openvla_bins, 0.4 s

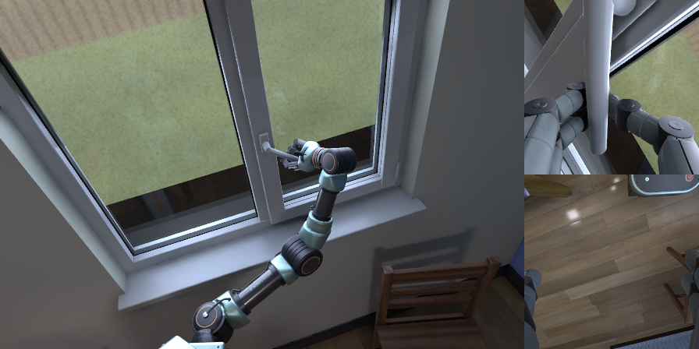R 97 856 668, 15 72 68, 3 -69 72, 126, tips 0 -75 146, 12 74 147, -12 74 147. L 81 -68 1165, -51 -14 85, 28 -96 1, 0, tips 0 -1 140, 12 -10 146, -12 -10 146. Camera 2123, -15 -72 -68

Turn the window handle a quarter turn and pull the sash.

128 128 128 128 128 128 255 128 128 128 128 128 128 128 128 128 134 113 118 143 164 86 0 128 129 129 128 128 128 128 127 129
